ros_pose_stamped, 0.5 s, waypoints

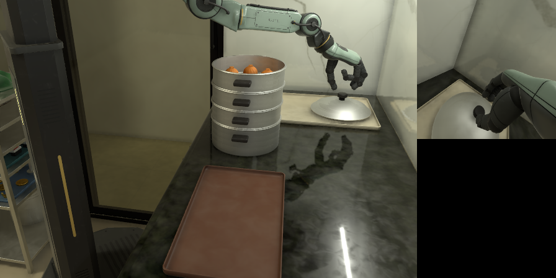R 814 -275 920, 18 1 -98, 79 -60 14, 44, tips 20 24 149, 30 87 150, 8 88 150, -13 49 80. Base. Camera -247 -1131 1336, 46 77 -44, 86 -52 0
pose: {position: {x: 0.8145, y: -0.2752, z: 0.9202}, orientation: {x: 0.891, y: 0.444, z: 0.084, w: 0.036}}
gripper: {position: 0.0442}
thumb: {thumb_x: 0.0197, thumb_y: 0.0242, thumb_z: 0.1485}
index: {index_x: 0.0305, index_y: 0.0872, index_z: 0.1498}
middle: {middle_x: 0.0083, middle_y: 0.0877, middle_z: 0.1495}
ring: {ring_x: -0.0131, ring_y: 0.0487, ring_z: 0.0798}
base: {forward: 0.0000, left: 0.0000, turn_left: 0.000}

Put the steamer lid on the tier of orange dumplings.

pose: {position: {x: 0.8133, y: -0.2748, z: 0.8867}, orientation: {x: 0.891, y: 0.444, z: 0.084, w: 0.036}}
gripper: {position: 0.0443}
thumb: {thumb_x: 0.0196, thumb_y: 0.0242, thumb_z: 0.1486}
index: {index_x: 0.0304, index_y: 0.0874, index_z: 0.1498}
ring: {ring_x: -0.0131, ring_y: 0.0490, ring_z: 0.0795}
base: {forward: 0.0000, left: 0.0001, turn_left: 0.000}
